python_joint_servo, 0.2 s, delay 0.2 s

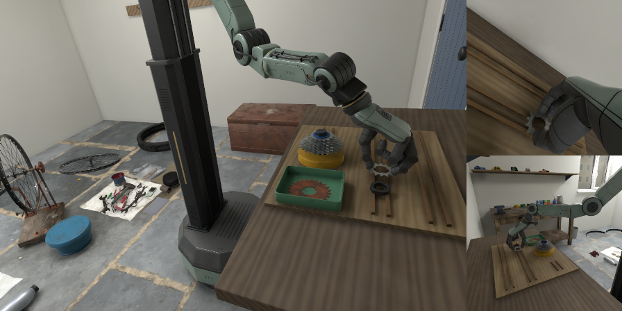R joints 38 34 56 21 -60 -37, 676 -370 903, 0 0 -100, 99 -12 0, 37, tips 19 28 148, 31 85 150, 8 85 150, -14 51 68. Torso joints 766. Base. Camera 598 -1046 1298, -38 79 -48, 92 37 -12
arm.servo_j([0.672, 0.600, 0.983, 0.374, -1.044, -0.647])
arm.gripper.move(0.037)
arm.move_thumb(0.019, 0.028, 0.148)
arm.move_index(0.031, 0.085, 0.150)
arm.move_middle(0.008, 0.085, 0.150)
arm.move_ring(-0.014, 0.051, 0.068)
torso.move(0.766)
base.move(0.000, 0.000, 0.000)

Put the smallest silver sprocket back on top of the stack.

arm.servo_j([0.679, 0.530, 1.283, 0.342, -1.263, -0.567])
arm.gripper.move(0.023)
arm.move_thumb(0.020, 0.043, 0.145)
arm.move_index(0.030, 0.077, 0.149)
arm.move_middle(0.008, 0.077, 0.148)
arm.move_ring(-0.014, 0.051, 0.067)
